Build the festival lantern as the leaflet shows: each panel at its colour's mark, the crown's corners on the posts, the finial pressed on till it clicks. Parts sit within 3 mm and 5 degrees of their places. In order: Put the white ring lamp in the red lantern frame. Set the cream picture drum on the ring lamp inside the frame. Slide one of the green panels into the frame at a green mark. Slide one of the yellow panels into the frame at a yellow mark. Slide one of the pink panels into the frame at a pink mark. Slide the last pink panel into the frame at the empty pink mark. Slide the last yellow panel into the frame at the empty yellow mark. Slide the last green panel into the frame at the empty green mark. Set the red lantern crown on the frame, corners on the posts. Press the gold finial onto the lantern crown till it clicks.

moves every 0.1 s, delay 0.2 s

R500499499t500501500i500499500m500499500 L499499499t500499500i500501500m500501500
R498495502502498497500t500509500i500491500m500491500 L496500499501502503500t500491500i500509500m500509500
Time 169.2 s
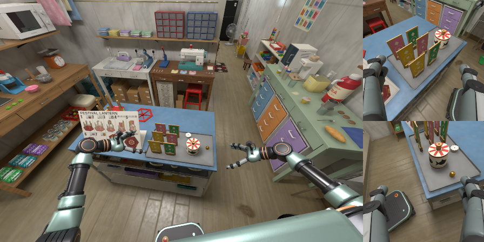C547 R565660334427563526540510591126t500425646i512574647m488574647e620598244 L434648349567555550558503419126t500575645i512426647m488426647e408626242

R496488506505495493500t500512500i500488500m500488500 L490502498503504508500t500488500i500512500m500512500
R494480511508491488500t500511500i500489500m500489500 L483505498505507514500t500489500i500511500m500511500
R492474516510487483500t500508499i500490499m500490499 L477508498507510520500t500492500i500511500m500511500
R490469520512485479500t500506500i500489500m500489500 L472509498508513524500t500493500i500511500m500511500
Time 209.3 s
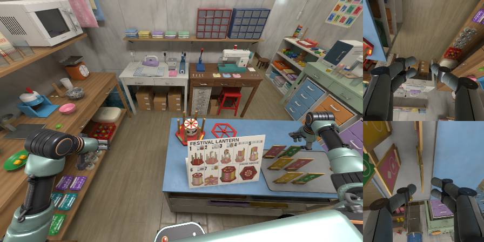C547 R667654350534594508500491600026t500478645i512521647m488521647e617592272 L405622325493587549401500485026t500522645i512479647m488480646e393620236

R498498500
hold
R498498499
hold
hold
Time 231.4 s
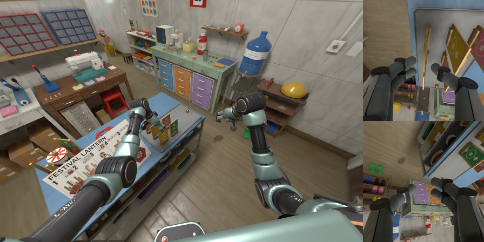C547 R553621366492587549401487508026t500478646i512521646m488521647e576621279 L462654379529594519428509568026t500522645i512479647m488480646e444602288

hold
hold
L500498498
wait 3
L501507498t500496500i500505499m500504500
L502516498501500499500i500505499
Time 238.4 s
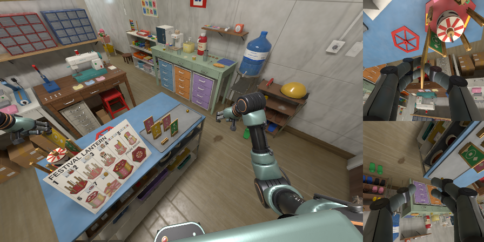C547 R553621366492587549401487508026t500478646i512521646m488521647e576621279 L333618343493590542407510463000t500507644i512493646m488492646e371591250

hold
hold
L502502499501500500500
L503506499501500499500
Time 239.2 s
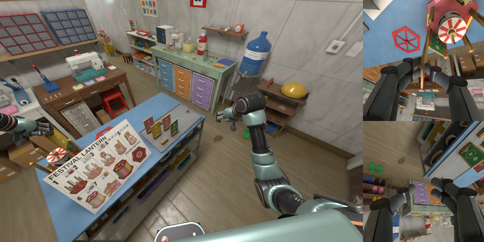C547 R553621366492587549401487508026t500478646i512521646m488521647e576621279 L334620343494590543408511463000t500507644i512493646m488492646e371591249

hold
L501501499
L501503499
L501504499
L501504499
L502502497
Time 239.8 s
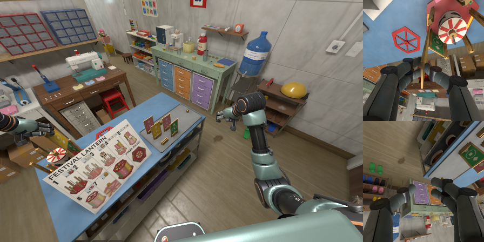C547 R553621366492587549401487508026t500478646i512521646m488521647e576621279 L334621343494590543408511464000t500507644i512493646m488492646e371592250

L503500496
L502499496
L502500498
L501502499
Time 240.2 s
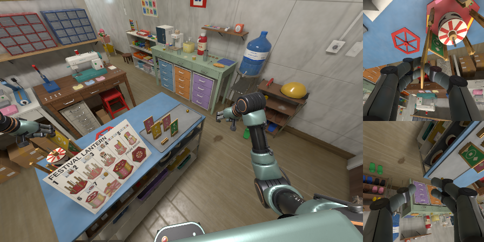C547 R553621366492587549401487508026t500478646i512521646m488521647e576621279 L334623343494590543408511463000t500507644i512493646m488492646e371592248

L500505501499500499500
L499507503498500499500
L499508505497500499500
L498510505496500498500
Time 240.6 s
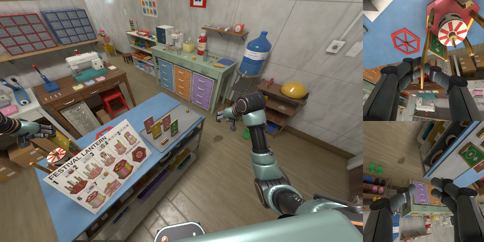C547 R553621367492587549401487508026t500478646i512521646m488521647e576621279 L334625343495591541408511463000t500507644i512493646m488492646e372593250

L499511504495500498500
L500507502
hold
hold
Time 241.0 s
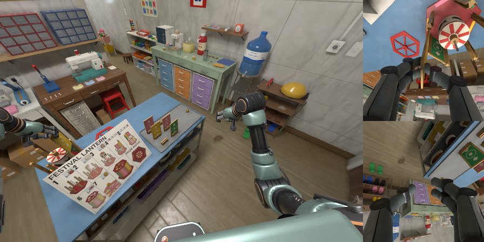C547 R553621366492587549401487508026t500478646i512521646m488521647e576621279 L333629345497593536408512463000t500507644i512493646m488492646e375593257

hold
L501507498
L501517499
L501525499
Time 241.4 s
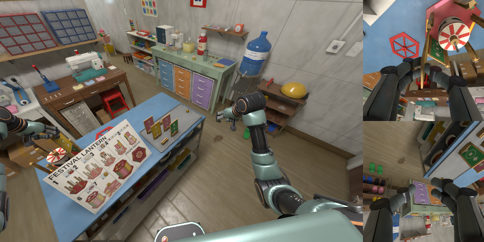C547 R553621366492587549401487508026t500478646i512521646m488521647e576621279 L333630345497593536408511463000t500507644i512493646m488492646e375593257

L501528499
L501531498
L501533498
L501531499
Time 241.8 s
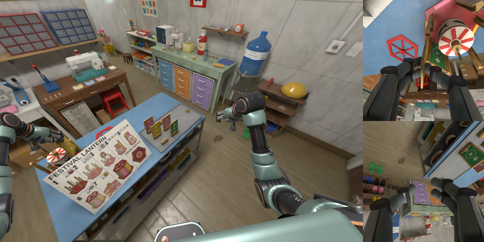C547 R553621366492587549401487508026t500478646i512521646m488521647e576621279 L333643345497593536408511463000t500507644i512493646m488492646e377597257

L501529499
L502523499
L501515498
L501511498
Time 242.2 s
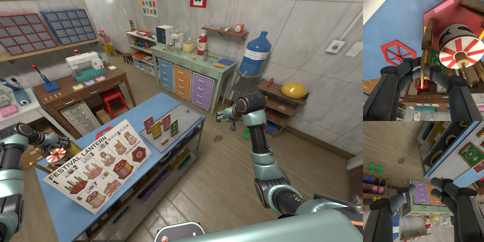C547 R553621366492587549401487508026t500478646i512521646m488521647e576621279 L333655345497593536408511463000t500507644i512493646m488492646e380599258

L501509499t500479488i500519490m500518491
Lt500493496i500507497m500506497
L501500499500500500500t500501500i500499500m500499500
Lt500502500i500498500m500498500
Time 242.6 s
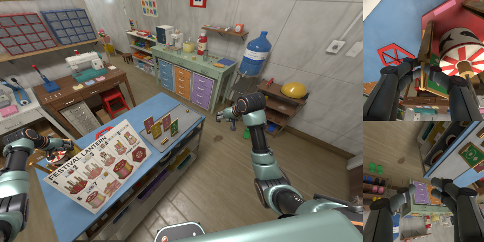C547 R553621366492587549401487508026t500478646i512521646m488521647e576621279 L333660345497593536408511463000t500507644i512493646m488492646e381600259

Lt500502500i500497500m500497500
Lt500503500i500496500m500496500
Lt500507500i500493500m500494500
hold
hold
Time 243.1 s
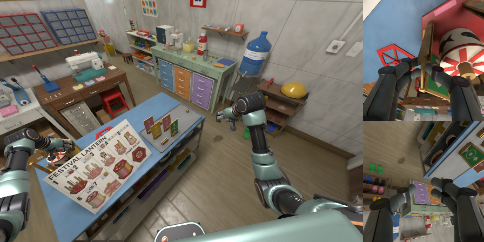C547 R553621366492587549401487508026t500478646i512521646m488521647e576621279 L333660345497593536408511463006t500512645i512489646m488488646e381600259

hold
hold
hold
L501488499t500505500i500495500m500495500
L502477499
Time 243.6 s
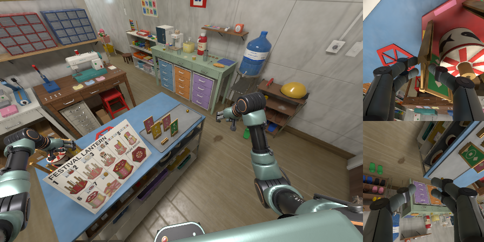C547 R553621366492587549401487508026t500478646i512521646m488521647e576621279 L333660345497593536408511463017t500517645i512483646m488484646e381600259

L504465499500502500500i500496500
L509459501500504500500
L520460506500510500500
L532468511500515500500
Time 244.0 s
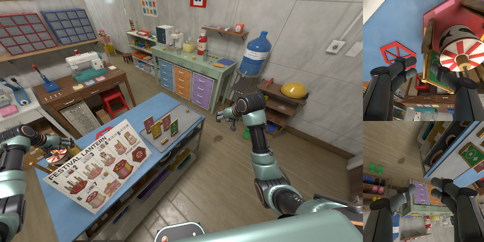C547 R553621366492587549401487508026t500478646i512521646m488521647e576621279 L334650345497593536407511464026t500522645i512479646m488480646e378598257

L537473513500518501500
L538474513499518501500
L534476512499516501500
L530480510500514500500
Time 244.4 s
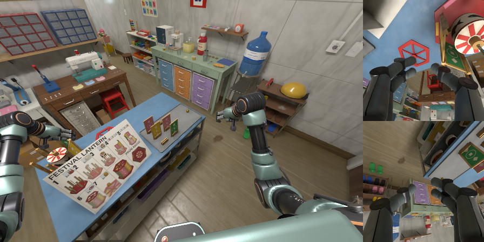C547 R553621366492587549401487508026t500478646i512521646m488521647e576621279 L347637350504593536402510486026t500522645i512479646m488479646e381598260

L523484507500511500500
L515489504500508500500
L508494501
hold
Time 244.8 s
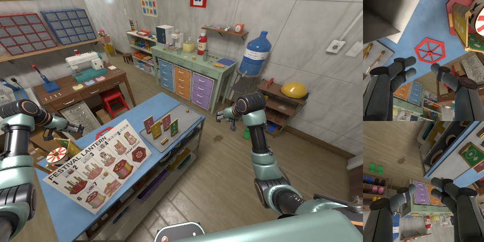C547 R553621366492587549401487508026t500478646i512521646m488521647e576621279 L359629355510594534401509505026t500522645i512479646m488479646e383598265

hold
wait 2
B500500499
B500501494
B500503483
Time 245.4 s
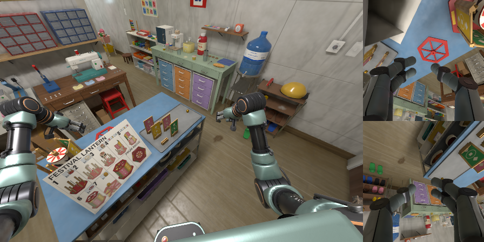C547 R553621366492587549401487508026t500478646i512521646m488521647e576621279 L360628355511594534401509506026t500522645i512479646m488479646e384598265

B499505470
B499506458
B499508447
B499510437
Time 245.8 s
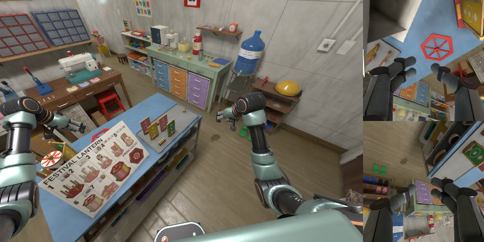C547 R553621366492587549401487508026t500478646i512521646m488521647e577621277 L360629355511594534401509506026t500522645i512479646m488479646e384598267

B499511431
B499511427
B499512422
B499512422
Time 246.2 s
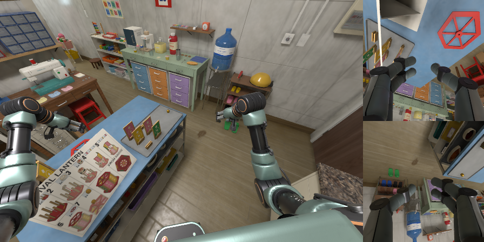C547 R553621366492587549401487508026t500478646i512521646m488521647e577621277 L360628355511594534401509506026t500522645i512479646m488479646e385598268

L501498499 B500512423
B500511427
B499510431
B499509439
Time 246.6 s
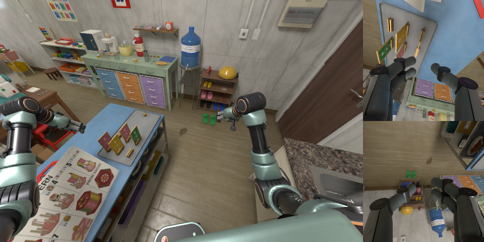C547 R553621366492587549401487508026t500478646i512521646m488521647e577621277 L359628355511594534401509506026t500522645i512479646m488479646e384598268

B499508448
B499506460
B499505470
B500503483
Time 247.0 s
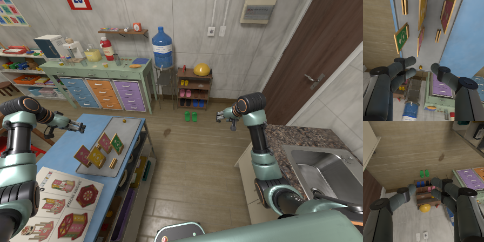C547 R553621366492587549401487508026t500478646i512521646m488521647e577621278 L359628355511594534401509506026t500522645i512479646m488479646e384598267

hold
hold
hold
hold
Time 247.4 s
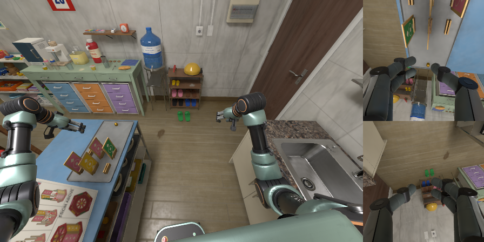C547 R553621366492587549401487508026t500478646i512521646m488521647e576621279 L360628355511594534401509506026t500522645i512479646m488479646e384598265

L501508498
L500519498
L500530498
L500536498
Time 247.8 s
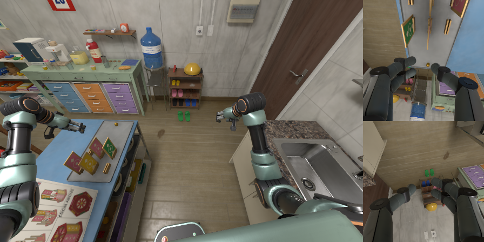C547 R553621366492587549401487508026t500478646i512521646m488521647e576621279 L359631355511594534401509506026t500522645i512479646m488479646e384599265

L500539498
L500535499
L501527498
L501516499
